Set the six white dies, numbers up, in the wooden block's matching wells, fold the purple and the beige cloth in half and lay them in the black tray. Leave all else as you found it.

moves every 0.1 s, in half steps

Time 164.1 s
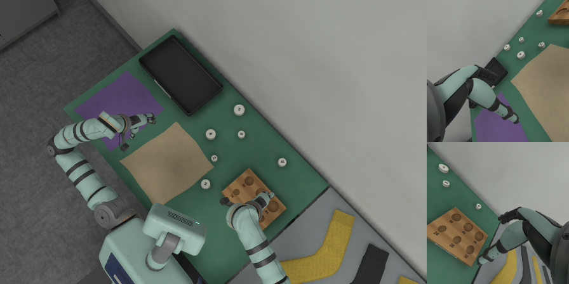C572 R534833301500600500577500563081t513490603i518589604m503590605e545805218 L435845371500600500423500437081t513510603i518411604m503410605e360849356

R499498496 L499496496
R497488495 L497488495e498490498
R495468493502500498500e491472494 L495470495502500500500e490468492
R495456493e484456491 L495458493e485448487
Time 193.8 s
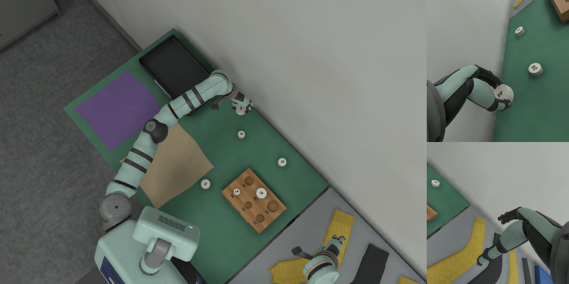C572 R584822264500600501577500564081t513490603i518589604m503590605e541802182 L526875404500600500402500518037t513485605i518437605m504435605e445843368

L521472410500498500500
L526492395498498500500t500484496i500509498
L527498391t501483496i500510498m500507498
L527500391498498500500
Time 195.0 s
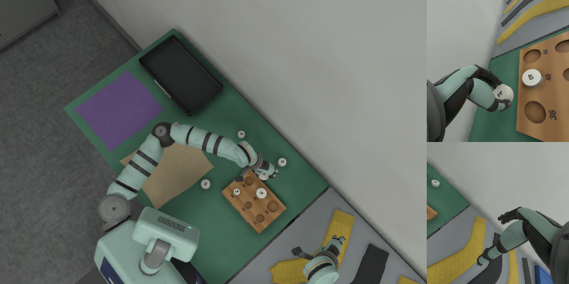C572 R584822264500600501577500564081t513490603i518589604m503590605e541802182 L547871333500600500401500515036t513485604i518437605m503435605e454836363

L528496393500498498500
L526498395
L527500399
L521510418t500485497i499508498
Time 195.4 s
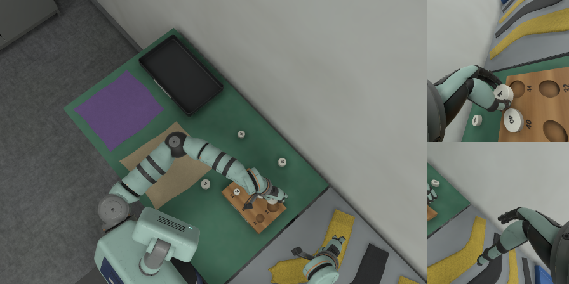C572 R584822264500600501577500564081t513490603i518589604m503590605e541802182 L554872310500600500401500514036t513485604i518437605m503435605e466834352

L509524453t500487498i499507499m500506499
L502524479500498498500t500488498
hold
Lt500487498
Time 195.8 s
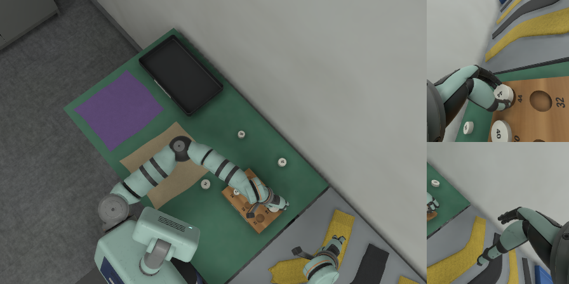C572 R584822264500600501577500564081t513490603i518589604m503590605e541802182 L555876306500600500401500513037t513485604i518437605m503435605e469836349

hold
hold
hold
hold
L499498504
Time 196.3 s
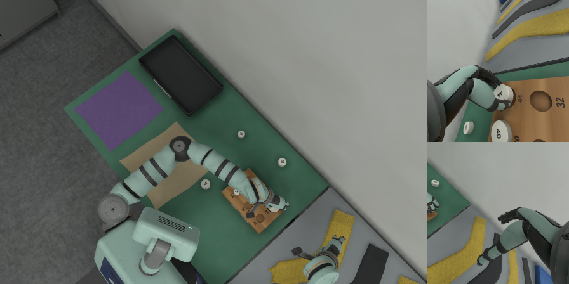C572 R584822264500600501577500564081t513490603i518589604m503590605e541802182 L555876306500600500401500513037t513485604i518437605m503435605e469836349

hold
hold
L496496501
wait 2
L496498499
L493502497
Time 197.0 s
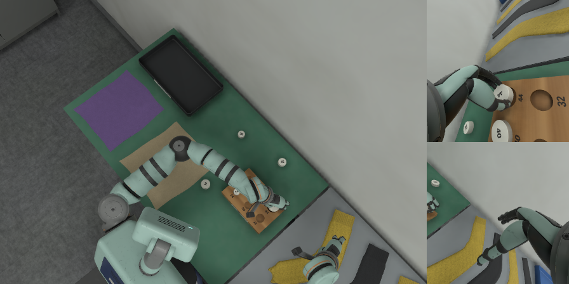C572 R584822264500600501577500564081t513490603i518589604m503590605e541802182 L555877306500600500401500513037t513485604i518437605m503435605e469836349

L496504499
L496502501
L496502501
L498504500
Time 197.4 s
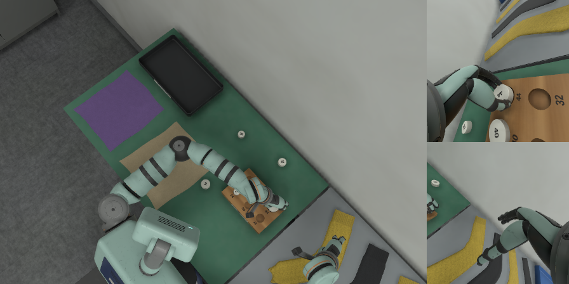C572 R584822264500600501577500564081t513490603i518589604m503590605e541802182 L555878306500600500401500513037t513485605i518437605m503435605e469837350

L498506498
L498506500
Lt500484497i500508499
Lt500485497i500507498
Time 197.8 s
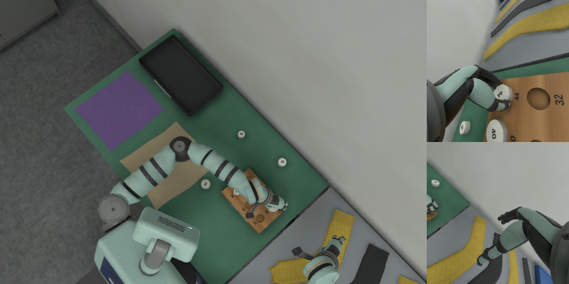C572 R584822264500600501577500564081t513490603i518589604m503590605e541802182 L555880306500600500401500513036t513485605i518438605m503436605e469838350

Lt500486498i500506499
Lt500485497i499507498
Lt500489498i499505499m501504499
Lt500496500i500502500m500502500
Lt500501500i501500500m500499500
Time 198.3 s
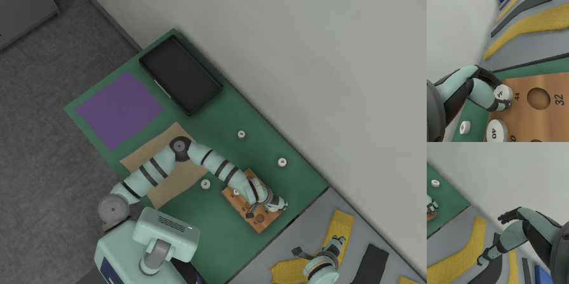C572 R584822264500600501577500564081t513490603i518589604m503590605e541802182 L555880306500600500401500513037t513486605i518437605m503435605e469838350

Lt500501500i500499500
Lt500501500i500498500m500498500
Lt500502500i500497500m500497500
L496498501t500504500i500495500m500495500
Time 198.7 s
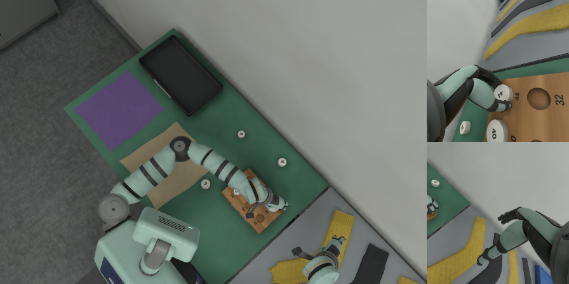C572 R584822264500600501577500564081t513490603i518589604m503590605e541802182 L555880306500600500401500513041t513488605i518435605m503433606e469838350

Lt500505500i500495500
Li500496500
Lt500502500
hold
hold
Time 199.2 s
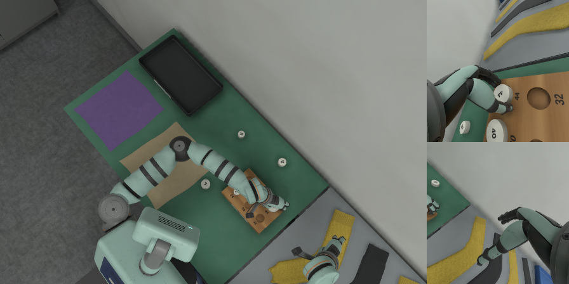C572 R584822264500600501577500564081t513490603i518589604m503590605e541802182 L555880306500600500401500513050t513492605i518430605m503429605e469838350

L498474498
L498454498
L496452501
L496460501e501478494
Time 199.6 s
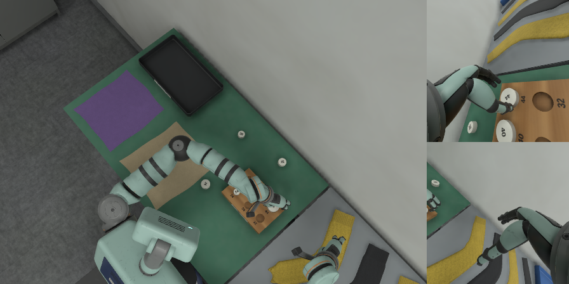C572 R584822264500600501577500564081t513490603i518589604m503590605e541802182 L555872306500600500401500513050t513492605i518430605m503429605e469834349

L498474500
hold
hold
hold
B499504500
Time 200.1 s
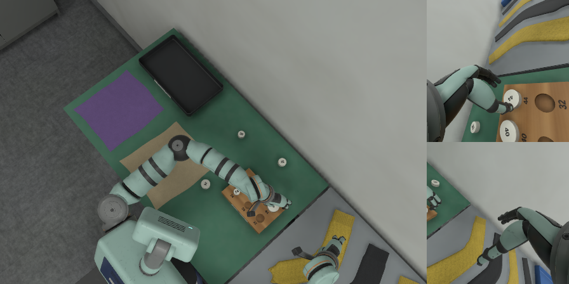C572 R584822264500600501577500564081t513490603i518589604m503590605e541802182 L555870306500600500401500513050t513492605i518430605m503429605e469832349

B497514501
B494528503
B491541504
B489550505
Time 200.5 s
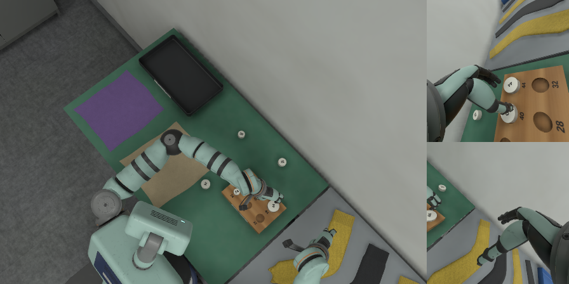C572 R578823269499600501577500564081t513490603i518589604m503590605e532802190 L548870312500600500401500512050t513492605i518430605m503429605e458831357

B488555505
B488554505
B490547505
B492537504
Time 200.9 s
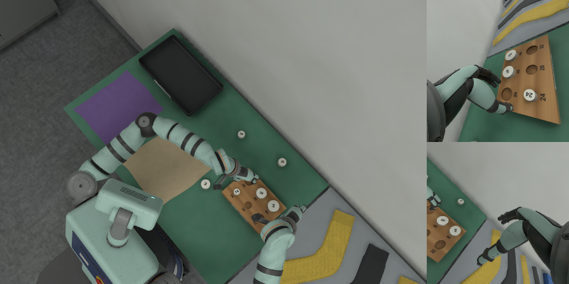C572 R556822288500600500576500565081t513490603i518589604m503590605e515802206 L527870329501600499401501511050t513492605i518430605m503429605e439832371

B495524502
B498510501
hold
hold
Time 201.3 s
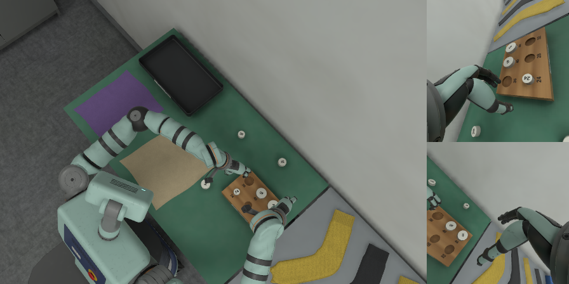C572 R550822294500600501575500566081t513490603i518589604m503590605e510802210 L520870335500600500401500510050t513492605i518430605m503429605e433832375

hold
hold
hold
hold
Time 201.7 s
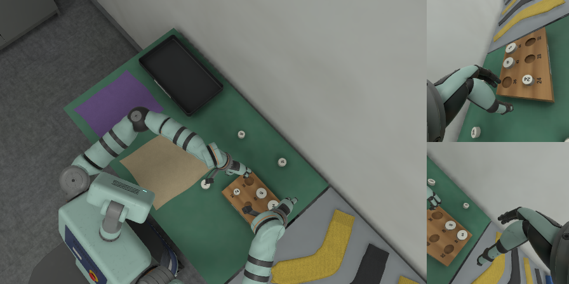C572 R550822293500600501575500566081t513490603i518589604m503590605e510802210 L520870335500600500401500510050t513492605i518430605m503429605e433831375

hold
R503512516500498500500t500503501i500497501m500497500 L483496518500494500500
R507528537t500509501i500491501m500491500e521508533 L465494540500486500500
R511542557500496500500t500512501i500489501m500488500e530516547 L448494559500480500500
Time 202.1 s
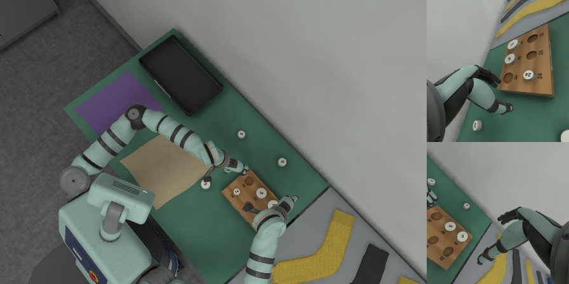C572 R551826297500600500575500566081t513493604i518585605m503586605e512803213 L517870339500600500400500505050t513492605i518430605m503429605e429831378

R516552568500494500500t500512500i500488500m500488500e529516555 L438492569500476500500
R519558574502494498500t500511500i500490500m500488500 L433492574500474500500
R519558574502494498500t500502500i500499500m500499500 L432492577500474502500
R518558572502494500500t500513500i500492500m500495500 L432492577500472502500
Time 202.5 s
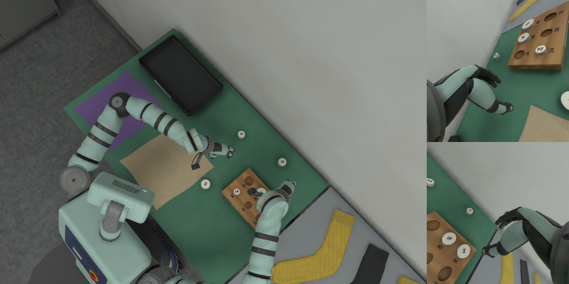C572 R556839313500600500572500570055t513506605i518573606m503573605e517805226 L503869355501600500401501486051t513492605i518430605m503429605e415828389

R519560574502496500500t500504500i500497500m500496500 L432490577500472502500
R521562575502496498500 L432492577500472502500
R521560575502494498500t500505500i500497500 L432492577498472502500
R519560574502494500500t501515498i500490499m500495499 L432492577500472502500
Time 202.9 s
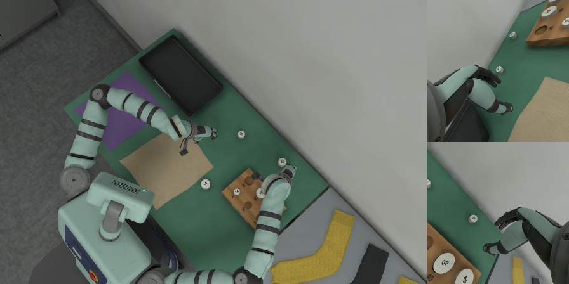C572 R560851327499600500570501572047t513510605i518570606m503570605e521810241 L490868369501600500405501468051t513492605i518430605m503429605e398826395

R521560573502494498500t500502500i500498500m500498500 L432492577500474502500
R521560573502494498500t500495500i500502500m500501500 L432492577500474502500
R520560571502494498500m500502500 L434492576500472500500
R516562558 L435492574500472500500
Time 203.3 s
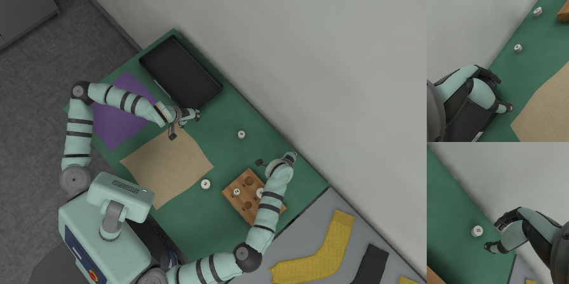C572 R565865344499600499566501575041t513514605i518567606m503568605e522820259 L476867386501600500414500450051t513492605i518430605m503429605e381825397

R510564543502498498500 L440492567500476502500
R506554521 L453492550500482502500
R503538505 L468494533500486502500
R500518498 L485494515
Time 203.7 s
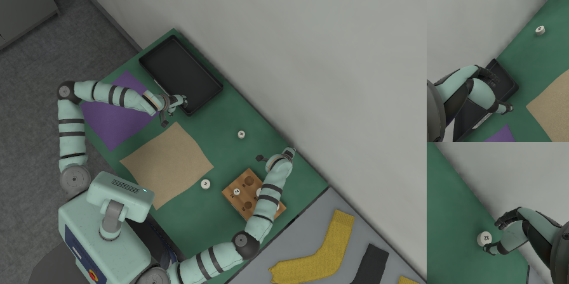C572 R567879352500600499565501576046t513510605i518568606m503569605e522828266 L463866400500600500424500435051t513492605i518430605m503429605e371825397

hold
R499498496
hold
hold
hold
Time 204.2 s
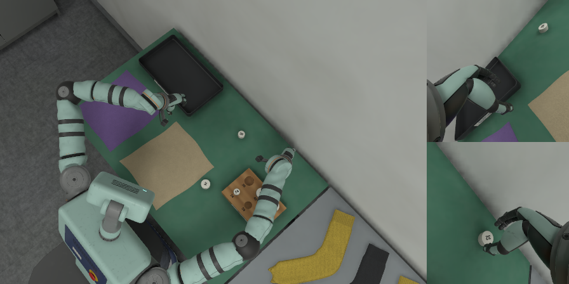C572 R567880352500600500565500576046t513510605i518568606m503569605e522828266 L463866401500600500424500435051t513492605i518430605m503429605e371825397

R497494496
R495494495 L501496496
R495494495
hold
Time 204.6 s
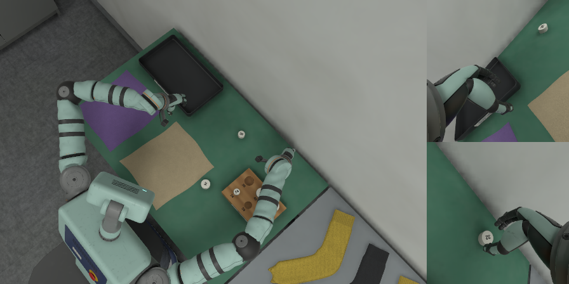C572 R567879352500600500565500576046t513510605i518568606m503569605e522828266 L463866401500600500424500435051t513492605i518430605m503429605e371825397

hold
R500512498
R500526498t500504500i500497500m500498500
R500528498t500510500i500492500m500492500
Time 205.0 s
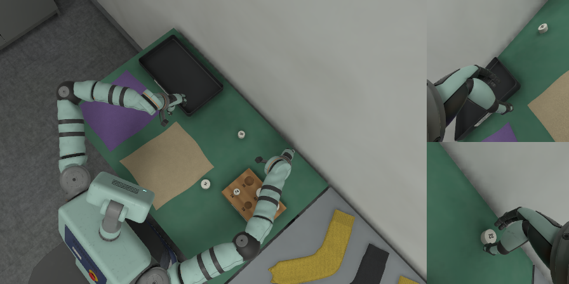C572 R567884352500600500565500576043t513512605i518567606m503568605e522829266 L463866401500600500424500435051t513492605i518430605m503429605e371825397

R500520498t500513500i500488500m500488500
R497510496i500492500m500489500
Rt500506499i500495499m500499500 L497496496
Rt501515496i500490497m500498499
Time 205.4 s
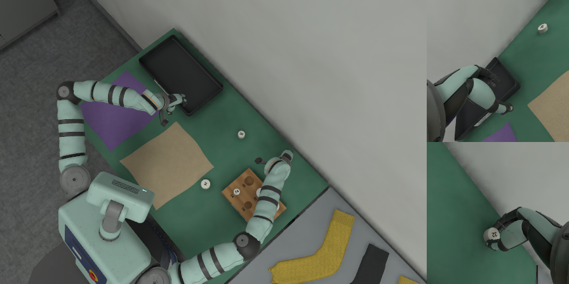C572 R567886352500600500565500576027t513520605i518560606m503560605e523831266 L463866401500600500424500435051t513492605i518430605m503429605e371825397

Rt502524491i499484494m500495497
Rt503525491i499483495m500493497
Rt503525490i499481494m500491497
R498494498t503525491
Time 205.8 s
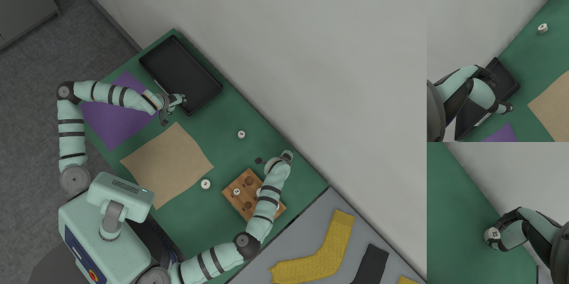C572 R567886352500600500565500576024t512522604i518559605m503559604e523831266 L463866401500600500424500435051t513492605i518430605m503429605e371825397

R500474498t503524491
R497450495
R490432482
R483430465500498500500t503523492i499482495m501493498
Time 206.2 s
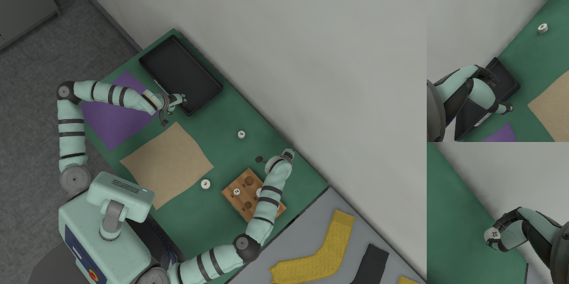C572 R566875350500600500565500576024t512522604i518559605m503559604e522826264 L463866401500600500424500435051t513492605i518430605m503429605e371825397

R472454438
R463482414500498500500t503522492i499483495e510464408 Le506502501
R458494402500496502500t503521493i499484495e507472401
R456498403 Le504496499
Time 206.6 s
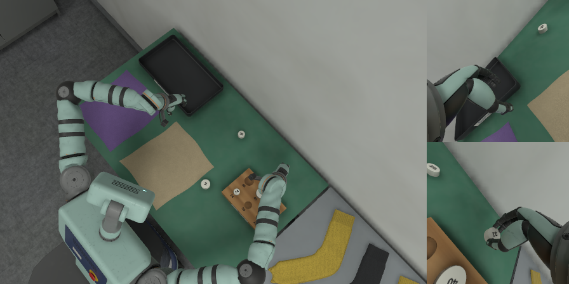C572 R558872332501600501563499578024t513522604i518559605m503559605e524817245 L463866401500600500424500435051t513492605i518430605m503429605e371825397

R456500403498498502500t503520493m500494498
R454496403t502520494i499485496
R454498403498496502500t502519494
R456500403
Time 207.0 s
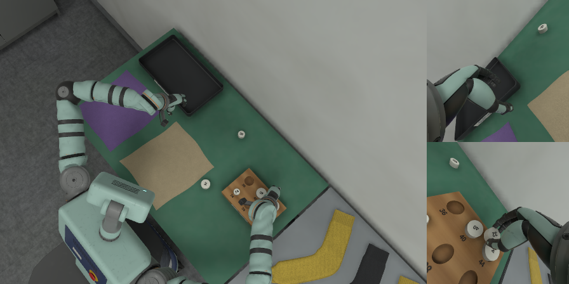C572 R549872311501600501562499579025t513522604i519559605m503559605e522816222 L463866401500600500424500435051t513492605i518430605m503429605e371824396

R459504406
R461510418498498502500
R473520444
R486526472498498500500
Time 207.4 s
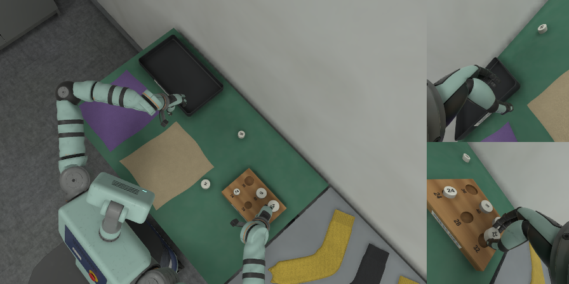C572 R542875296500600501561499579025t513522604i519559605m503559605e517821204 L463866401500600500424500435051t513492605i518430605m503429605e371824396

R494518489
hold
hold
hold
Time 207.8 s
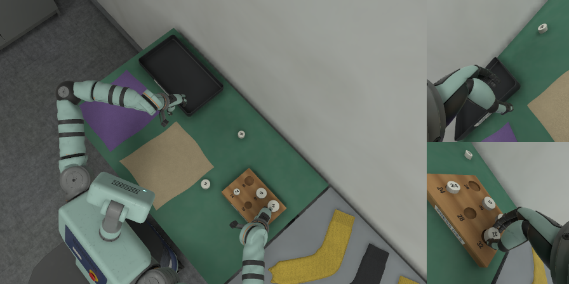C572 R542877296500600500560500580025t513522604i519559605m503559605e517821203 L463866401500600500424500435051t513492605i518430605m503429605e371824397

hold
hold
R500498502
hold
hold
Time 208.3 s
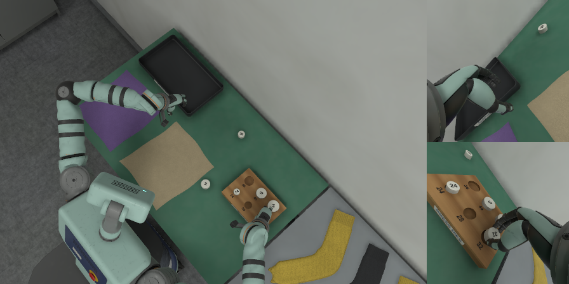C572 R542877296500600500560500580025t513522604i519559605m503559605e517821204 L463866401500600500424500435051t513492605i518430605m503429605e371824397

hold
R496496499
R494498499
R496500499
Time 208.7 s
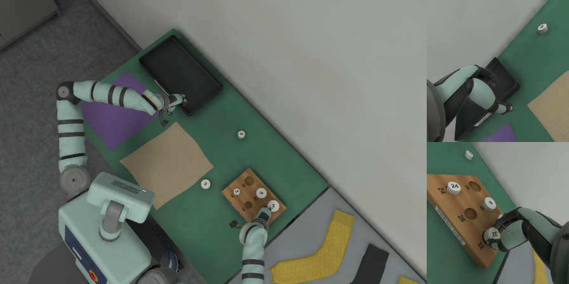C572 R542877296500600500560500580025t513522604i519559605m503559605e517821204 L463866401500600500424500435051t513492605i518430605m503429605e371824397

R498502498
R498504498
R498504498
R498504498
